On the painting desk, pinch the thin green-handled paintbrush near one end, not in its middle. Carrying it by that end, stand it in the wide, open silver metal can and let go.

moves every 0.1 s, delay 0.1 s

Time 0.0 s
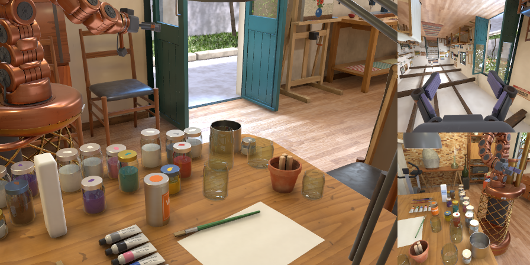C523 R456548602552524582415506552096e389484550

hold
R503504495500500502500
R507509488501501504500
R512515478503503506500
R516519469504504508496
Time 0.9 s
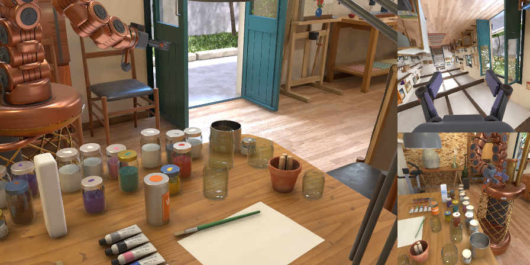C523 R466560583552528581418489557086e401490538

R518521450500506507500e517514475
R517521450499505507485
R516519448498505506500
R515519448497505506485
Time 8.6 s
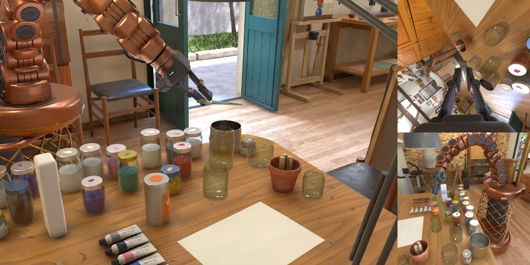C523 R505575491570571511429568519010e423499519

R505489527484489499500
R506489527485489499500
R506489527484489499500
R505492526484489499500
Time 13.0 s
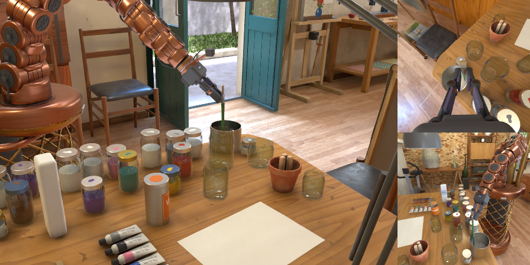C523 R517596556572568484469510405012e434517596

hold
hold
hold
hold
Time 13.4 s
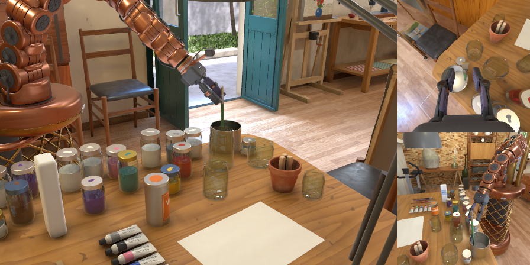C523 R517596556572568484469510405044e434517596

hold
R500499500
R495494502
R490487503500500500521
R487479503
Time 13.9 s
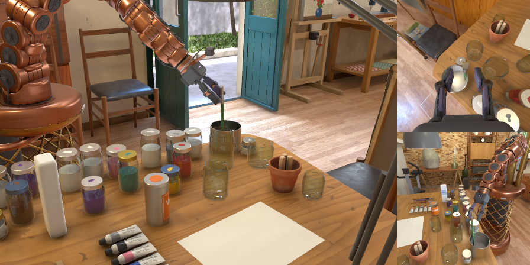C523 R516594557572568484469510405046e432515597

R487473503500500500540
R489469504500500500540e485464493
R491467503500500500540e486459485
R494471501e488463482
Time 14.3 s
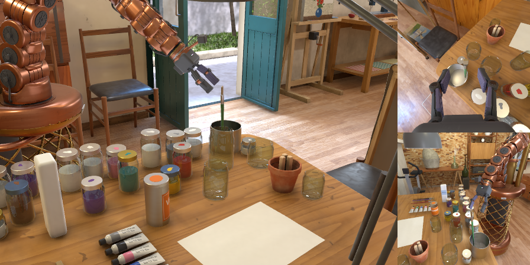C523 R511584558572567484469510405064e427506597

R497478501e490471482
R499488501e495484488
Re498494495
hold
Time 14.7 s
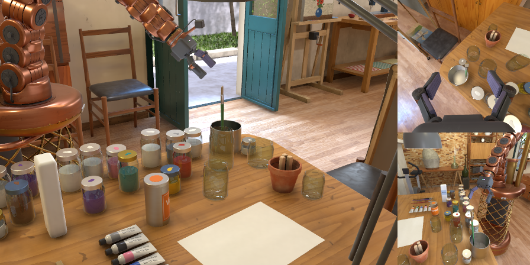C523 R509575558572567484469510405096e423494590

hold
hold
hold
hold
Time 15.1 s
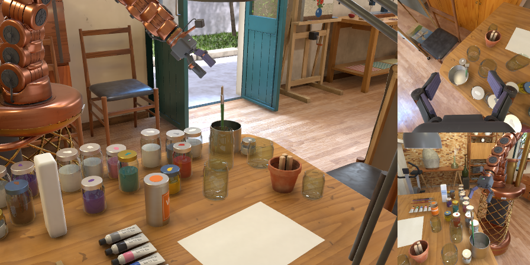C523 R509575558572568484469510405096e422494590

hold
hold
hold
hold
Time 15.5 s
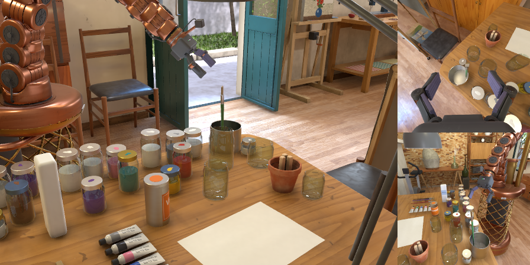C523 R509575558572568484469510405096e422494590

done
